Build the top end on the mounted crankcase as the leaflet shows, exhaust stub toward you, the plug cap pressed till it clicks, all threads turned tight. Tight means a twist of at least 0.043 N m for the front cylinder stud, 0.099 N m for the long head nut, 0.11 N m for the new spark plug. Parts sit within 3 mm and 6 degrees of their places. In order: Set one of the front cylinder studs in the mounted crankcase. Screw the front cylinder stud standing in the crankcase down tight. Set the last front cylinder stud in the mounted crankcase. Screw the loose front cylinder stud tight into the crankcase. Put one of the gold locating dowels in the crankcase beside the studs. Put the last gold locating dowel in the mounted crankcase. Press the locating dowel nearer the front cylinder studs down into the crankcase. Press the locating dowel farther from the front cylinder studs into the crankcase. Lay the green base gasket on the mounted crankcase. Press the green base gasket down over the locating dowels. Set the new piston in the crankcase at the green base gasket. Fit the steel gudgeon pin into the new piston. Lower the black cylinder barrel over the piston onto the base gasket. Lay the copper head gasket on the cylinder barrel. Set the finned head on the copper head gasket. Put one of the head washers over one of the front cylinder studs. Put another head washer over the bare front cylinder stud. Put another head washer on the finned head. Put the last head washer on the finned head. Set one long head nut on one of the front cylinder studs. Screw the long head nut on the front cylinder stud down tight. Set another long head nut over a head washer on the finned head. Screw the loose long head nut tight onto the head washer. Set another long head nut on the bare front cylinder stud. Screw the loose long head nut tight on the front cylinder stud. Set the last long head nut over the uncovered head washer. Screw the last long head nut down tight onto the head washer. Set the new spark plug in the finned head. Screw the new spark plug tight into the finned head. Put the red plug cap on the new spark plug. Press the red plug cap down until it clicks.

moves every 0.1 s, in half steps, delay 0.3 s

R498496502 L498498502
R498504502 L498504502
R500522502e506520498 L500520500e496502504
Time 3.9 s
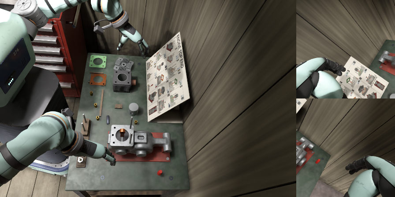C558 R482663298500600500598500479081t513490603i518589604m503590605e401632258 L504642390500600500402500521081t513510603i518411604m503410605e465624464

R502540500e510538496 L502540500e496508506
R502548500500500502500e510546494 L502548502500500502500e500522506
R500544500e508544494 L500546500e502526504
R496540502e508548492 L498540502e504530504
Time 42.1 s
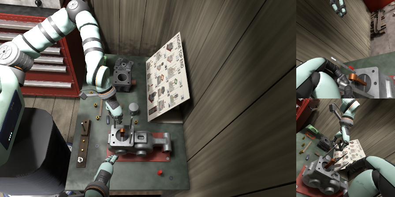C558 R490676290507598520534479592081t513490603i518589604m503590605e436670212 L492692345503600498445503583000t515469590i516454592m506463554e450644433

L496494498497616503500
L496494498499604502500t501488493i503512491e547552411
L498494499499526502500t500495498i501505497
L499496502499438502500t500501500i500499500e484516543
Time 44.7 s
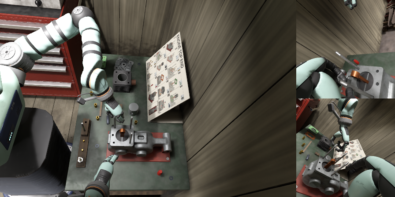C558 R490676290507598520534479592081t513490603i518589604m503590605e437671212 L492693345502600498406503535006t515474591i515447592m505463562e452639427

L497496501503380499500t500497500i501506500
L495496502503382499500t500497500i501506500e474436354
L493496501503382499500t500501499i500501499e459446347
L493496501503398499500t501496497i501505496m500500499e450462354
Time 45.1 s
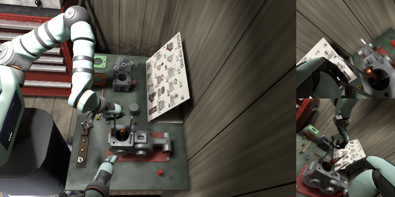C558 R490677289507598520534479592081t513490603i518589604m503590605e437671212 L492692345503600501414503449000t515470591i516452592m505463562e452622400

L497494501501480498500t502490493i502510492m500500497e466474444
L501492503498568499500t502486492i503514491
L498494504500610500500m500500497
L498494504500618500500t501486493i503515490m500500497
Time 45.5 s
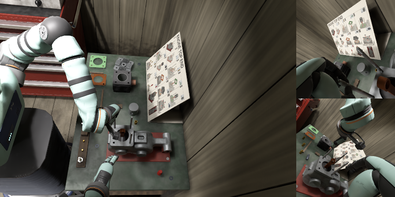C558 R490677289507598520534479592081t513490603i518589604m503590605e437671212 L491693345502600504456504410000t515469589i516453592m505463561e444613377

L500496500500618500500
L500496500498618499500t501486492m500500497
L498496499497618501500
L498496499500616500500
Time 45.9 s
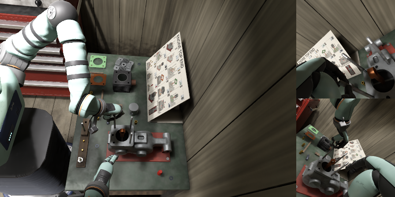C558 R490676290507598520534479592081t513490603i518589604m503590605e437671212 L492692345503600502403504474000t515469590i516454592m505463558e447616403

L498496499498614499500m500500498
L499496497498610499500e506584566
L499496497498608499500e522598540
L498496499499610502500i503515489m500499498
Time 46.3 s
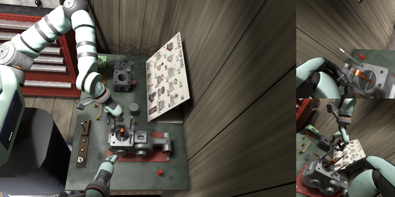C558 R490677290507598520534479592081t513490603i518589604m503590605e436671212 L492693345503600499419503558000t515469590i516454592m505463556e448632428

L497496497499614502500
L497496497497616501500
L494494498497616501500
L494494498499612502500t501487492e550550409
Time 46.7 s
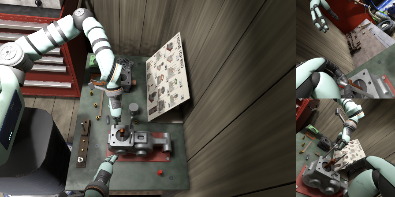C558 R490676290507598520534479592081t513490603i518589604m503590605e436670211 L492693344501600497489503599000t515469590i516454592m505462553e454651431

L494494498499554502500t501494497i502508496e529546447
L496496500502460501500t500501500i501500500
L497496503502400501500i500499500
L496496505500384500500t500501500i499497500
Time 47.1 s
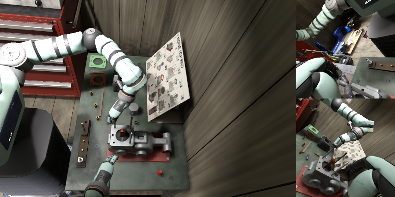C558 R490677289507598520534479592081t513490603i518589604m503590605e437671212 L492693344498600496554505584000t516469590i516454593m505462553e462662419

L497496503500384500500t500502500i499497500
L497498501500382500500t500504499i499497499
L497498501498382499500i499496499
L497496501498384499500t500502500i499496499m500501502
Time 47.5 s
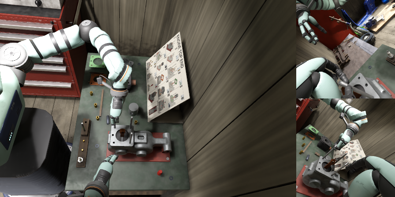C558 R490676290507598520534479592081t513490603i518589604m503590605e436671211 L492692345501600497476503597001t515471591i516451593m505462553e454656433

L497496501498384499500m500501506
L497496501500382500500t499500501i500501500m500501507
L497496501503382499500t499495500i500505500m500500508
L496498500503382499500
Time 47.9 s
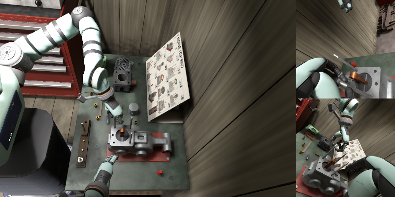C558 R490676290507598520534479592081t513490603i518589604m503590605e437671212 L492693345503600498410503543006t515474590i515447592m505463555e452640428

L495496502503382499500i501505500
L495496502504382500500i501505500
L495496502504382500500t501503500i501505499e467444349
L493498501504382502500t501499499i500503498m500500499e452456340
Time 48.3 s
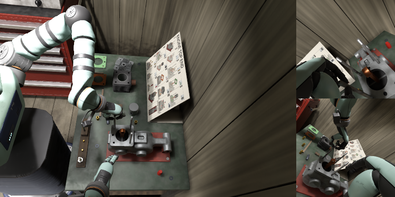C558 R490677290507598520534479592081t513490603i518589604m503590605e437671212 L492693345503600500410503457000t514470590i515452592m505463562e453623403

L496494500503444499500t502492495i502508494m500500497e456468400
L498492499501540498500t502485492i502511492
L498494504500598500500i502513491m500500497
L498496504499616502500t502486492i501514490m500500497
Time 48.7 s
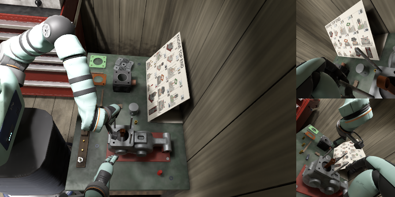C558 R490677289507598520534479592081t513490603i518589604m503590605e437671212 L491693345502600504459504409000t515470590i516454592m506463562e444613376

L499496502500618500500i502515490
L499496502500618500500m500500497
L500496500500618500500
L500496500500618500500m500500497
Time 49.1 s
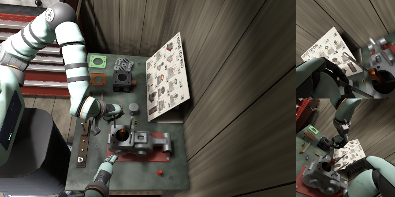C558 R490676290507598520534479592081t513490603i518589604m503590605e437671212 L492693345504600501406504466000t515469590i516454592m505463558e447615400

L498496499500616500500
L498496499500612500500e505586574
L498496499498608499500m500500498e518606554
L500496500498608499500
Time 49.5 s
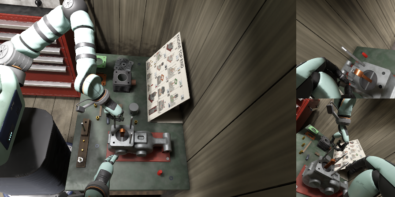C558 R490676290507598520534479592081t513490603i518589604m503590605e436671212 L492693345503600498414503551000t515469590i515454592m505463555e448631426

L501496498500612500500
L499496497500616500500
L497496497497618501500
L495496496499618502500
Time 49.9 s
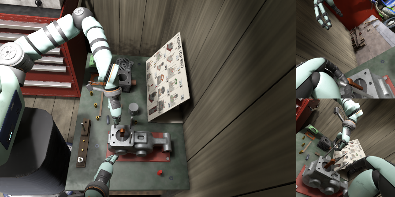C558 R490676290507598520534479592081t513490603i518589604m503590605e436670211 L492693344501600497480503598000t516469590i515454593m506463554e453650432

L496496498499600502500e543542412
L496496498500554500500
L496496498501516498500
hold
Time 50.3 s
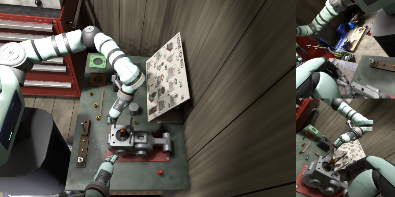C558 R490677290507598520534479592081t513490603i518589604m503590605e436671212 L492693344497600496559505581000t516469590i515454593m506463553e462661417

L498496499502500501500
hold
hold
L498498499502452501500t499491496i502510494
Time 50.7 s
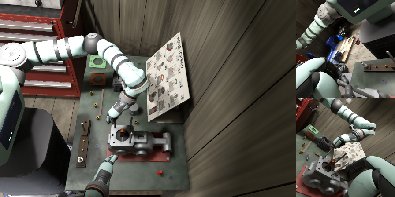C558 R490676290507598520534479592081t513490603i518589604m503590605e436671212 L492693344498600496565504576000t516469590i515454593m506463553e463662415

L498498499502404501500t500498499i500502499
L499498502500386500500t500501500i500499500
L498500504500386500500i499498500
L498498504498386499500t501502500i500497500
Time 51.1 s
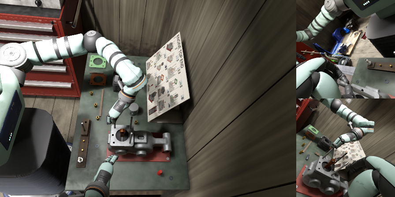C558 R490676290507598520534479592081t513490603i518589604m503590605e437671212 L492693344499600497534503594000t516470590i516454592m506463553e460662424

L497498501498386499500t500503500i499497500
L496496500500386500500t499506500i499492499m500500503
L497496501498394499500t498496500i500504499m500501509
L497496501499434497500i501506499
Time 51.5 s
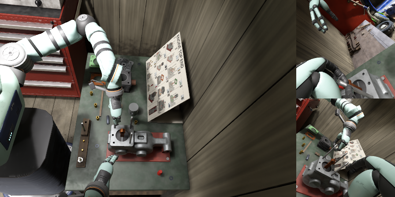C558 R490676290507598520534479592081t513490603i518589604m503590605e436671212 L492693344502600497450503586002t516472590i515451593m506463553e452651434

L499496502501476498500t500496500i501505500
Lt500497500i500503500
Lt501498498i501504497
L497498501t501491494i502510493m500500498
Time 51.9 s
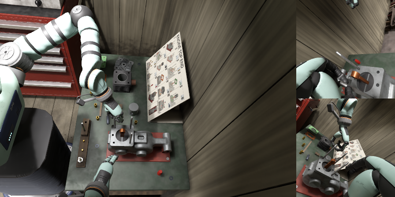C558 R490676290507598520534479592081t513490603i518589604m503590605e437671212 L492693345503600497414504551000t514470591i515453592m506464561e451641430

L497498501500504500500t502487492i503513491m500500497
L497498501500524500500t501488493
L497498501500546500500m500500497
L498498499500554500500
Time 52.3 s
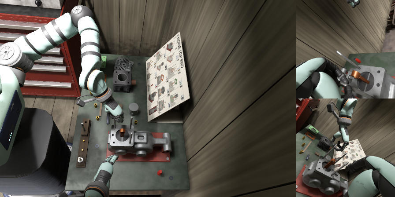C558 R490677290507598520534479592081t513490603i518589604m503590605e437671212 L492693345503600498414504552000t515470590i516454591m506464561e452642430

L498498499500556500500t502486492i503514491m500500497
L497498501500558500500t502484490i503515489
L498498499500558500500t502482489i504517488m500500497
L498498499499558497500
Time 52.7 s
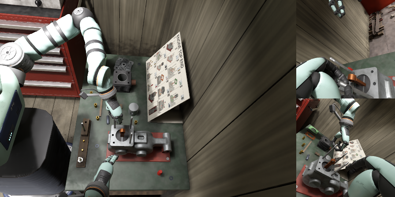C558 R490676290507598520534479592081t513490603i518589604m503590605e437671212 L492693344502600497440504580000t515470590i516454591m506464558e451648434

L497498501499558497500t503481488i504518487m500500498
L498498499500556500500m500500498
L498498499502556501500
L498498499500558500500
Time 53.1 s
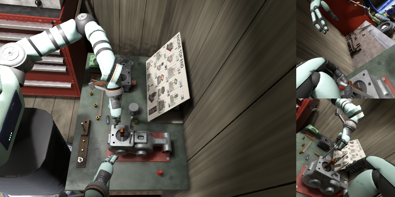C558 R490676290507598520534479592081t513490603i518589604m503590605e437671212 L492693344501600496480505598000t515470590i516454592m506463555e454655433

L498498499500558500500t502481487m500499499
L498498499501556498500
L496498498501556498500
L496498500503558499500
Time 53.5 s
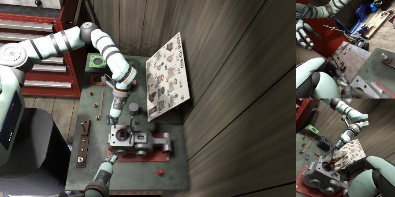C558 R490676290507598520534479592081t513490603i518589604m503590605e437671212 L492693344498600495523505597000t515470591i516454592m506463553e459661426

L498498499503554499500
L498498499501532498500
L497498501501510498500
L497498501502502501500
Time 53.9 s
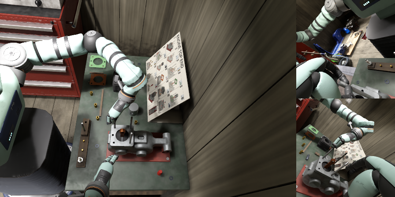C558 R490676290507598520534479592081t513490603i518589604m503590605e437671212 L492693344497600496561505579000t515470591i516454592m506463553e463662416

Lt502483489i504516488
Lt501485491i503514490
L498498499501492498500t501488493i503511492
L497498501501452498500t500496498i501504498
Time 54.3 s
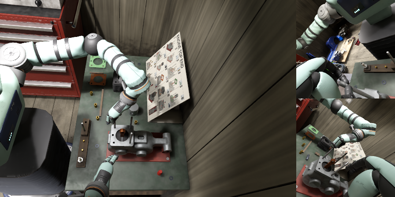C558 R490676290507598520534479592081t513490603i518589604m503590605e437671212 L492693344497600496565505576000t515470591i516454592m506463553e463662415

L499500502502408501500t500501500i500499500
L501498503500388500500t500501500
L500498504499384497500t500502500i499497500
L498498504498384499500t500503500i499497500e460438546
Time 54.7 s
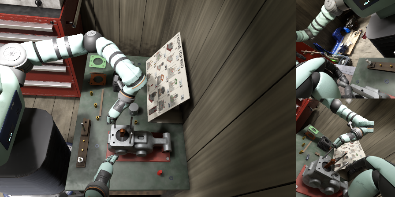C558 R490676290507598520534479592081t513490603i518589604m503590605e436671212 L492693344498600497534504594000t515470590i516455592m506463553e460662423

L497496503498384499500t500506500i499493500m500500501
L495496502498386499500t500504500m500501505
L496496500498394499500t500495500i501504500m500501509
L499494502499434497500t500495500i501506500
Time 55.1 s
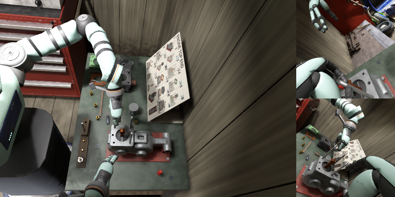C558 R490676290507598520534479592081t513490603i518589604m503590605e436670212 L492693345502600497449503586004t515474591i515450592m506463553e452650434

Li501506499
L499498502500496500500t500497500i501506499
L497498501t500502499i500501499
Lt501494496i501507496m500500499
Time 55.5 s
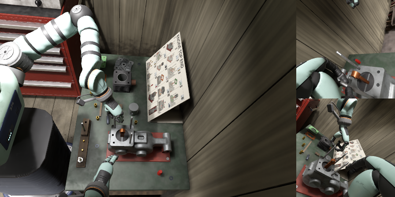C558 R490677289507598520534479592081t513490603i518589604m503590605e437671212 L492693345504600498414504551000t515471591i516453592m506464561e451641430

Lt502487492i503513491m500500497
Lt503482489i504517487
L497496501501504498500t502483490m500500497
L497496501500524500500t501486492i503515490m500500497
L497498501500546500500t501487494i503513492
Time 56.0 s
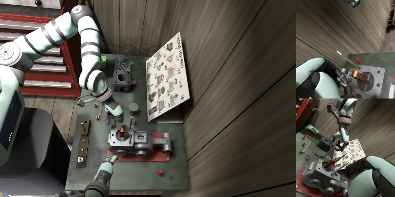C558 R490676290507598520534479592081t513490603i518589604m503590605e436671212 L492693345503600497414504550000t515470590i516454591m506463560e451641430

L497498501500556500500m500500497
L497498501500556500500t502486492i503514490
L497498501500556500500t502485491i504516489m500500498
L497498501500558500500t502483489i504517487m500500498
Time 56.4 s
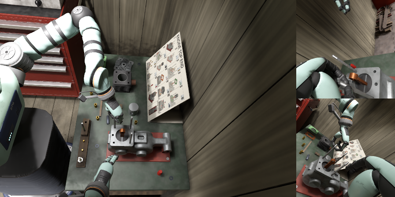C558 R490676290507598520534479592081t513490603i518589604m503590605e436671212 L492693344503600497432504573000t515470590i516455592m506463557e451645433

L497498501500558500500t502482489i504518486m500500498
L497498501500558500500
L497498501501558498500m500499499
L497498501501556498500
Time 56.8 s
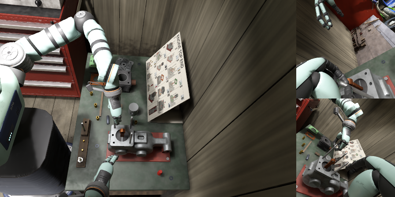C558 R490677290507598520534479592081t513490603i518589604m503590605e436671212 L492693344501600496469504595000t515470590i516455592m506463554e453653434

L497498501500556500500
L498498499500558500500
L497498501500558500500
L496498500500556500500
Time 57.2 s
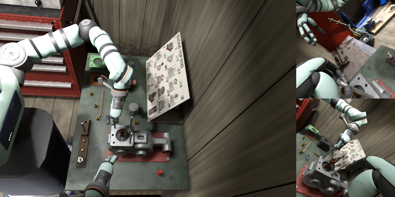C558 R490676290507598520534479592081t513490603i518589604m503590605e436670212 L492693344499600496512504599000t515470590i516454592m506462553e457659429

L496498498501556498500
L497498501501552498500
L497498501501532498500
hold
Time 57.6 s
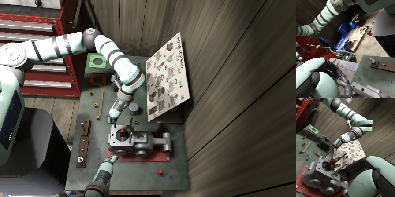C558 R490676290507598520534479592081t513490603i518589604m503590605e436670212 L492693344498600496553505585000t515470590i516454592m506462553e462662419

L497498501502502501500
Lt502484490i504517487m500500499
Lt502488493i503513491
L497498501500490500500t501493496i502509494
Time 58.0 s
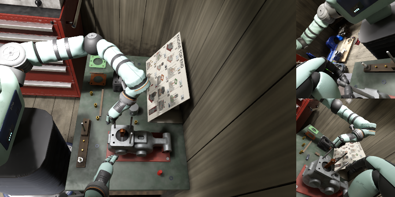C558 R490676290507598520534479592081t513490603i518589604m503590605e436670212 L492693344497600497565504576000t515470590i516454592m506462553e463662415

L499498502500450500500t500497499i501503499
L499498502501408498500t500501500i500499500m500500501
L498498504501390498500t500501500i500498500
L500498504498386499500t500502500i500497500
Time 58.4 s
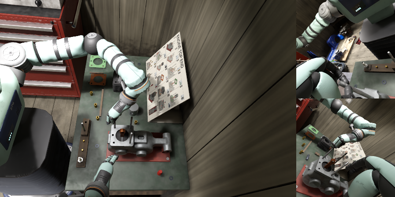C558 R490677289507598520534479592081t513490603i518589604m503590605e436671212 L492693344497600497552504586000t515470590i516455592m506462552e462662419

L498496504498384499500t500502500i500497500
L497496503498384499500t500505500i499493500m500500501
L497496503498386499500t500504500i499493499m500501504
L497496501498394499500t500496500i500504499m499501509
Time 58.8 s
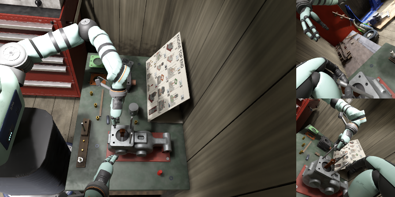C558 R490676290507598520534479592081t513490603i518589604m503590605e436671212 L492693344501600497469503595002t515472590i516452592m506462553e453654433

L498494499499434497500t500496500i500505499
L500494500499476497500
Lt500497500i501505500m500500502
L497498503t500502500
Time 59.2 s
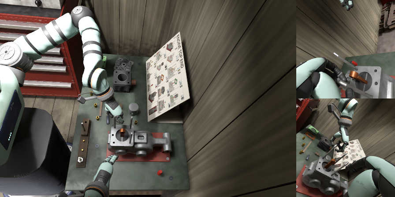C558 R490676289507598520534479592081t513490603i518589604m503590605e436671212 L492693345504600498415504552002t515472591i515451592m505464560e452642430

Li501505500
Lt500498498i500503498
Lt501489494i502509493m500500498
Lt502482490i503515488m500500497
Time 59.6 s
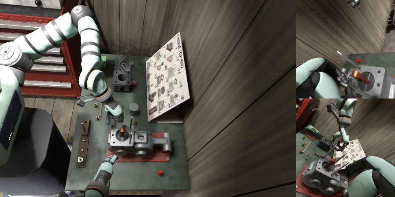C558 R490676290507598520534479592081t513490603i518589604m503590605e436671212 L492693345504600498414505550001t515472591i516454592m505464562e452641430

Lt503482490i504516488
L497496503500504500500t502483491i504516489m500500497
L497498501500524500500t502483490i504517488m500500497
L497498501500544500500t502484490i504516488
L497498501500556500500t502486492i503514490m500500497
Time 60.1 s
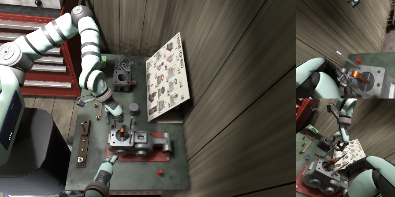C558 R490676290507598520534479592081t513490603i518589604m503590605e436670212 L492693345504600498414504551000t515470590i516454592m505464560e452642430

L497498501500558500500t502485491i504516489
L497498501500558500500t502483490i504517487m500500497
L497498501500558500500t502482489i504518486
L497498501498556499500m500499498
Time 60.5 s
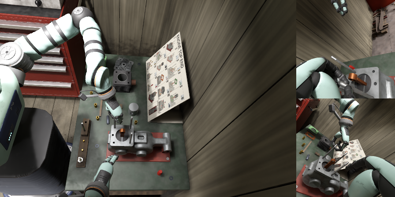C558 R490677290507598520534479592081t513490603i518589604m503590605e436671212 L492693344502600497436504577000t515470590i516454592m505463556e451648434

L497498501498556499500
L497498501500558500500m500499499
L497498501500558500500
L497498501501558498500
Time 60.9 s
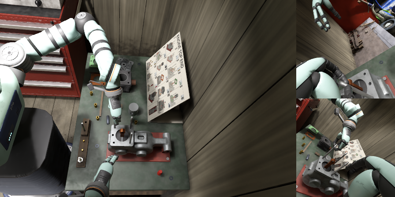C558 R490676290507598520534479592081t513490603i518589604m503590605e436671212 L492693344501600496474504596000t515470590i516454592m505463554e454655433

L498498499501556498500
L497498501500556500500
L497498501500556500500
L497498501503556499500
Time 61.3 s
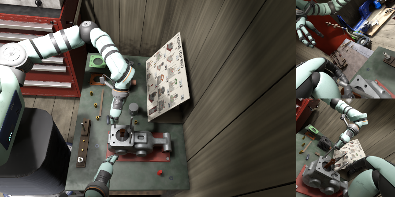C558 R490676290507598520534479592081t513490603i518589604m503590605e436670212 L492693344499600496518504598000t515469590i516454592m505462553e458661427

L497498501501552498500
L497498501500534500500
L497498501
hold
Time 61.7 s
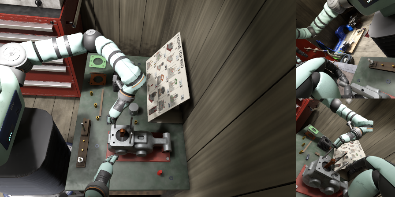C558 R490676290507598520534479592081t513490603i518589604m503590605e436670212 L492693344498600496557504582000t515469590i516454592m505462553e463662417

Lt502484490i504517487
L497498501501490498500t501489494i502512492
L499498502501450498500t501496498i501504498
L499498502502408501500t500501500i500499500
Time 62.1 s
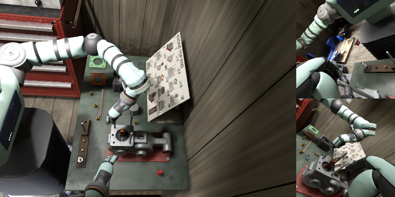C558 R490676290507598520534479592081t513490603i518589604m503590605e436670212 L492693344497600496565505576000t515469590i516454592m505462553e463662415

L498498504500390500500
L500498504498386499500t500502500i499497500
L498496504498384499500t500503500i499497500
L497496503498384499500t500506500i499493500m500500501
